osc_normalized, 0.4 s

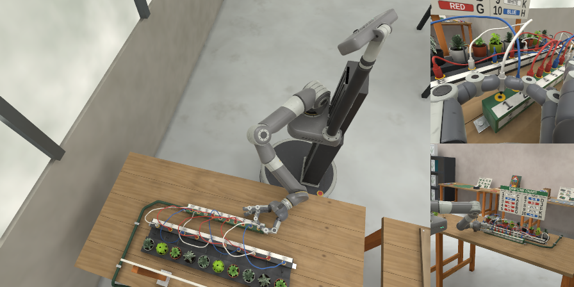R 202 689 80, 61 79 -6, 79 -61 0, 6, tips 0 -16 157, 30 108 170, 0 13 160, -30 95 176. Base. Camera 185 1044 1547, 22 -45 -86, -95 -29 -9

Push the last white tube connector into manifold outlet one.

[-0.004, 0.006, -0.034, 0.000, 0.000, 0.000, 1.00, 0.000, 0.000, 0.000, 0.000, 0.000, 0.000, 0.000, 0.000, 0.000, 0.000, 0.000, 0.000, 0.000, 0.000, 0.000]
